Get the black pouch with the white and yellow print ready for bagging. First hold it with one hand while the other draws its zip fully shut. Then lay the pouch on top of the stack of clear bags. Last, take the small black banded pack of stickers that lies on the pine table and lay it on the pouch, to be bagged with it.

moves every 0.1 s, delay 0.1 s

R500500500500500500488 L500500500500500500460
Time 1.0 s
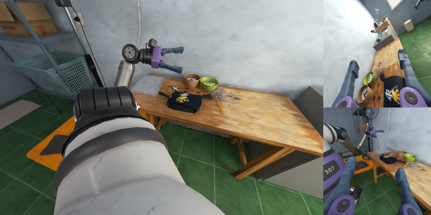C544 R605553264434507575574526562100e593595178 L523542370599507492490541410100e440601333

R497506509498502498500 L505507500507501503500
R492514524496506496500 L514518500519502508500
R488520533495508495500 L521527500529504511500
R488521535494509494500 L523533499535506514500
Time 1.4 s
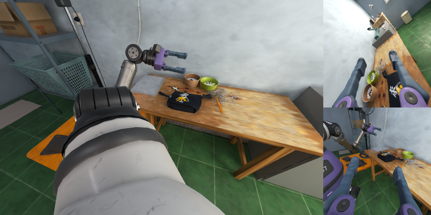C544 R602557271439513578578525557088e592596179 L527547370598517492484557419060e440600334

R489521535494509494500 L522536499538509516500
R489520534494509494500 L519536500539511516500
R488521534494509493500e494504513 L515536501538513516500
R488520534495509493500 L512535501538515516500
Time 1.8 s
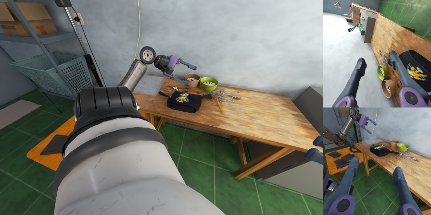C544 R597566287452525584587522543088e590597183 L537563370590543495458584467060e438594339

R489520534495509494500 L510534501537517517500
R489521534494509494500 L508533502536519517500
R488521534494509494500 L505531503536520518500
R489520534494509494500 L502530504535521518500
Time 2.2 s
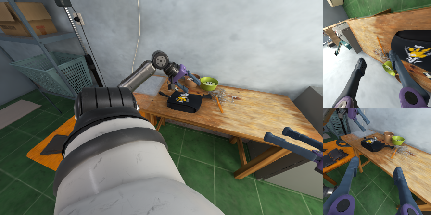C543 R591576302466537587594516530088e588598190 L541579371575566504436571528060e435586346

R489520534494509494500e491499523 L500528504533523519500e495467518
R489521534494509494500e489500525 L498526505532524520500e497463519
R489521533494508494500e489499526 L496524506531525521500e500462519
R489520533494508494500 L494522507530526522500e503461518
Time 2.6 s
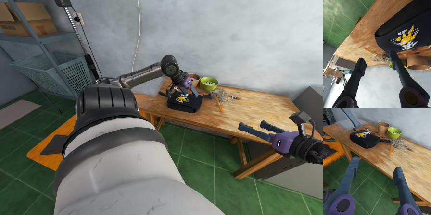C544 R586585317482547586598509516088e584598199 L541591373556581518441524577060e433571354

R488520534494509494500 L493519508529527523500
R488520534494509494500 L492518508527527524500
R492515524496507495500 L491515508526527525500
R497507509 L490513509525527525500
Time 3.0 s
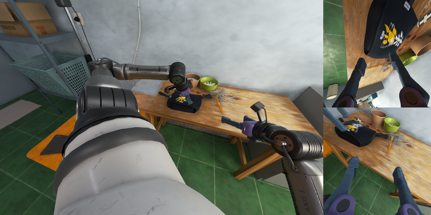C544 R581593332497555583600501503088e578596212 L537600376536586536480470593060e436552362

L491509508522524524500e527444512
L491507507518521522500e529454507
L494505504511514515500e522472503
L498501503505505506500
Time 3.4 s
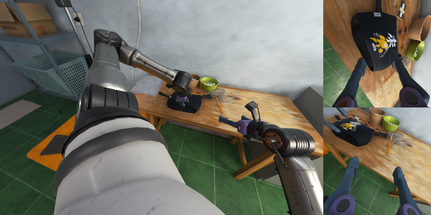C543 R581594333499556583600500502088e577595214 L533604380522582552527443578060e448528367

R500499501
hold
R500500500
hold
hold
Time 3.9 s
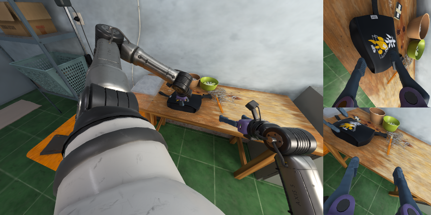C544 R581594333499556583600500502088e577595214 L533604380521582554530442576060e450525367

L498500501
L495499505501499500500
L491499509502497500500
L488501512502495500500
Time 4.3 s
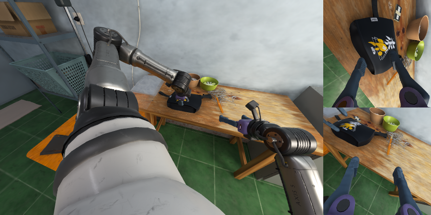C544 R581594333499556583600500502088e577595214 L532603381521582554529442576060e448527367

L487503512501495500500
L488506509501495500500
L492509504501495500500e491531495
L497510500500497500500e494538494
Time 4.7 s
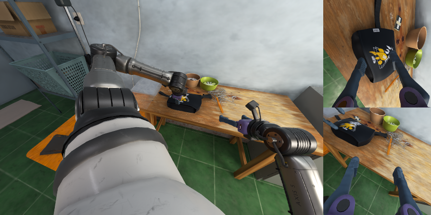C544 R581594333499556583600500502088e577595214 L526605386516580557523441577060e441539365

L504512495499499500500e499543494
L509512490e506542495
L515509487499501500500e511537496
L516506487499502500500e513530497
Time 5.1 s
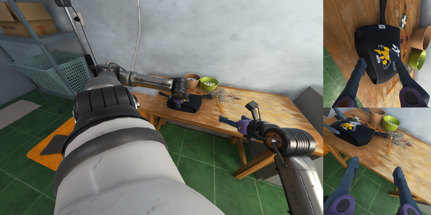C544 R581594333499556583600500502088e577595214 L529611383515581556522442578060e441557363

L514505489499502500500e512523497
L511503492499502500500e509515498
L506501496
hold
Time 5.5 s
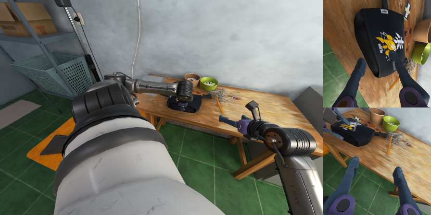C544 R581594333499556583600500502088e577595214 L534612379517582555524443578060e446568362

hold
L501505502
L502510503
L501512504
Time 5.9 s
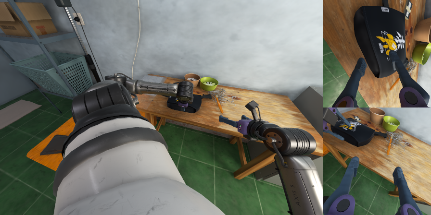C543 R581594333499556583600500502088e577595214 L535614379517582555524443578060e447569361

L501512504
L501512504
L501512504
L501507503
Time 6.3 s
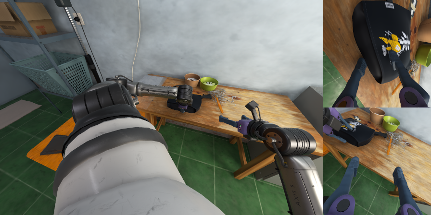C544 R581594333499556583600500502088e577595214 L536619381517582555524443578060e447571361

hold
hold
L501505502501500500460
L501507503501500500460
L501508504500500500460
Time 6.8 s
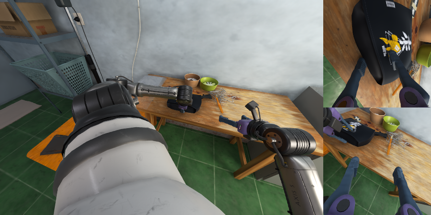C543 R581594333499556583600500502088e577596214 L536620382517582555524443578060e447572361

L501510504
L501510504
L501510505502500499500
L502509507503500499460
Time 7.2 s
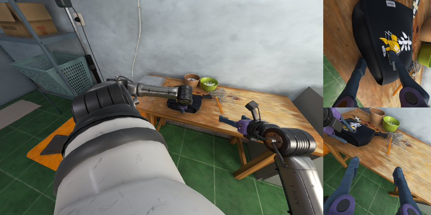C543 R581594333499555583600500502088e577596215 L536620381516583553525445579053e447572361

L501503503502500499490
L500500499501500499490
L500501500501500500493
L500501500500500500490
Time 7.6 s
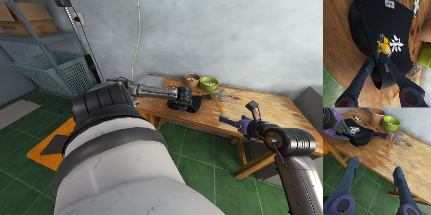C543 R581594333499556583600500502088e577595214 L536622383517582555524443578019e447572360

L500501500500500500494
hold
L500500499500500500495
L500500499500500500495
